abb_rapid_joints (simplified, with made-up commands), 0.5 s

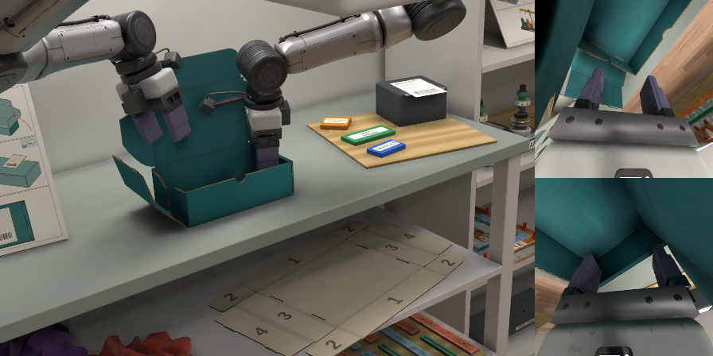R joints 42 23 -86 97 32 -84 13, 414 -64 71, 20 -9 -98, 88 -41 22, 79. L joints 48 39 -77 105 70 -77 -6, 413 130 153, -16 -22 -96, -91 -35 23, 57. Torso joints 566. Base. Camera -766 697 603, 77 -50 -39, -56 -83 -5
T_ROB_R: MoveAbsJ [42.3,23.0,-85.9,97.1,31.9,-83.7,12.8], v10, fine, tool0;
T_ROB_R: g_MoveTo 78.7;
T_ROB_L: MoveAbsJ [47.9,39.0,-77.1,104.6,69.9,-76.8,-6.3], v10, fine, tool0;
T_ROB_L: g_MoveTo 56.6;
Set_torso [566.2];
Set_base [0.0,0.0,0.0];

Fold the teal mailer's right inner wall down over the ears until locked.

T_ROB_R: MoveAbsJ [41.9,23.0,-85.7,96.0,33.3,-82.7,11.9], v10, fine, tool0;
T_ROB_R: g_MoveTo 78.5;
T_ROB_L: MoveAbsJ [43.4,45.1,-70.1,104.4,80.1,-71.5,1.5], v60, fine, tool0;
